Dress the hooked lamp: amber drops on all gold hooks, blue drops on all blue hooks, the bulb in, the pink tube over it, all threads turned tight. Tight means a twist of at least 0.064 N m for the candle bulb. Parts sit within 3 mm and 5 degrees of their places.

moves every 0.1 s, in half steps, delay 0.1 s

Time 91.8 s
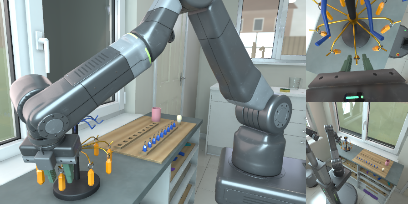C511 R447573368500593538600500501032e516462367

R502496500
R502480490
R502458478
R505434466
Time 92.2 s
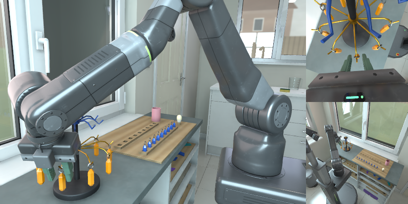C511 R447569366500593538600500501032e518460367

R513420466498498498500
R545430490493486493500
R573452525488476489500
R586472548486472487500
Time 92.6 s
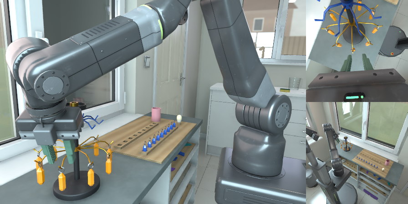C511 R455555363500594533599496510032e528450371

R588484558487470485500
R583492563486470487500
R576496570486470487500
R566500580486470487500
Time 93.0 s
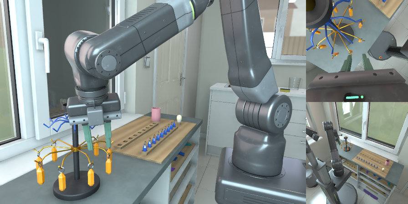C511 R473553377503597524594489533032e541439383

R556502587484470489500
R547506593484470489500
R538508595486472489500
R530512598486472489500
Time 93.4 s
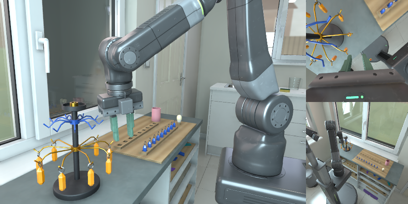C511 R483555397507599513583487555032e547434394

R523516598485472491500
R519520600485472491500
R517524599485472491500
R513528598485474491500
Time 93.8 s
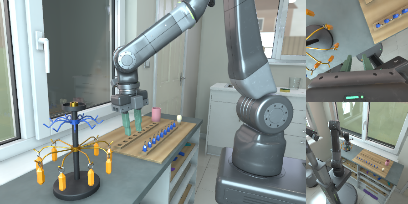C511 R487559418512599503569489572032e544435404

R513530598485474491500
R514532596485474491500
R512532594485474491500
R513536590485474493500
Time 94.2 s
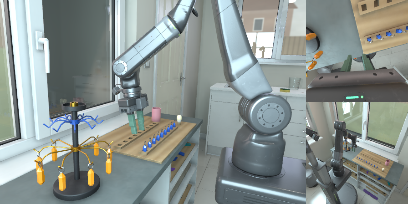C511 R490566439519598494553495585032e534440416

R512540582487478495500
R514542554491486496500
R511536525496492497500
R507520507
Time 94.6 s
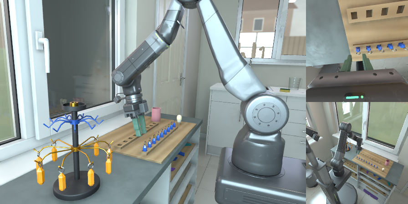C511 R492576452524597489542500591032e526446426

hold
hold
hold
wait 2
R500500498
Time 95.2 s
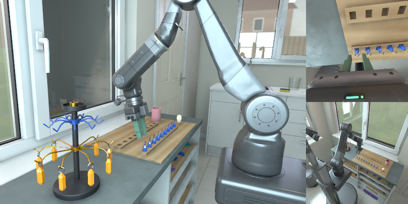C511 R492576452524597489542500591032e526446426

hold
hold
hold
R509526496
R514550493
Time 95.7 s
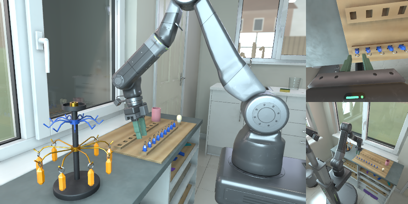C511 R492578451523597490542500591032e525447426

R516556493
R513546494498498500468
R509528496
R507512497500500500500
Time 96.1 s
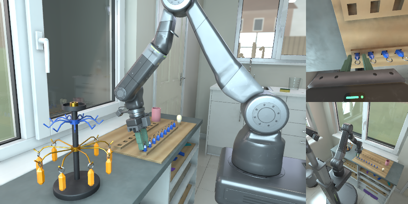C511 R495588450524596489542500591032e519452428

hold
hold
hold
hold
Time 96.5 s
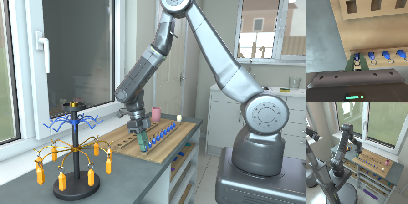C511 R495589450524596489542500591016e519452428

hold
R500482500
R498462500
R485438493500496502500
R466426485502492502500
R442430474502486502500
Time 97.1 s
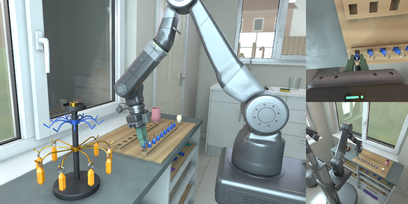C511 R492579449523597489540500592016e525446424

R423444466500482502500
R413452464500480502500
R409456464501480504500
R410458462501480504500
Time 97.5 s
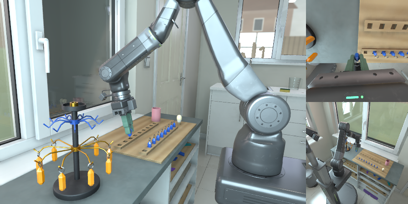C511 R475567442523597493527500596016e523447417

R410460462502478502500
R410462462502478502500
R410464460500478502500
R411466456500478502500
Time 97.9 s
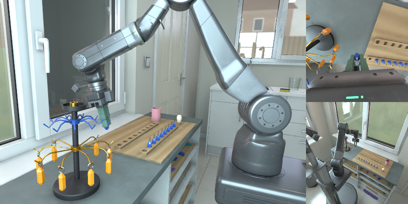C511 R455558434522598498511499599016e516452412

R411468454502478502500
R414470448502478502500
R417472445502476502500
R423474438500476502500
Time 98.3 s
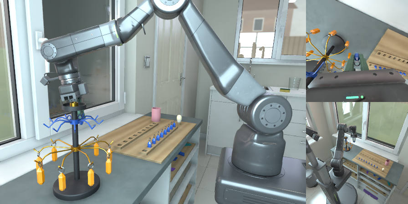C511 R435552423521598503494498600016e507460405

R428476431500476502500
R440478421500474500500
R454478411500472498500
R476480404500472498500
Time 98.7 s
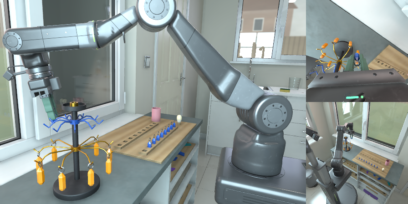C511 R420547407520598507475498597016e499471395

R497482402501472496500
R523486405499472496500
R539494416499474494500
R545506450499484496500
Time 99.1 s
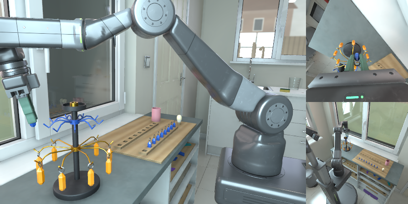C511 R422544384522597513453499588016e501471384

R536516483498492498500
R522512502
hold
R504500501
